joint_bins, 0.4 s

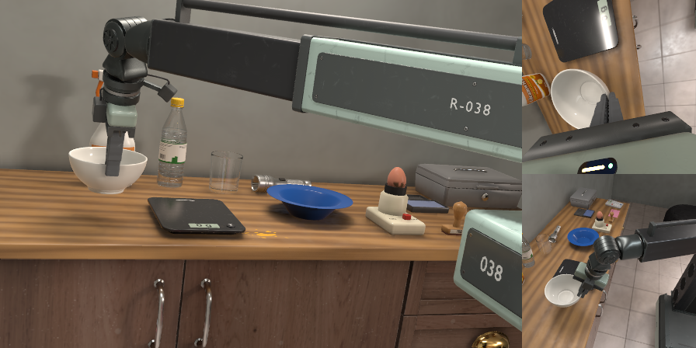R joints 60 283 -9 -74 -59, 448 -779 130, 0 -32 -95, -1 95 -32, 4. Torso joints 743. Camera 606 487 439, -33 -92 -22, -94 30 12

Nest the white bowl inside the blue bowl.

145 112 133 131 110 0 129
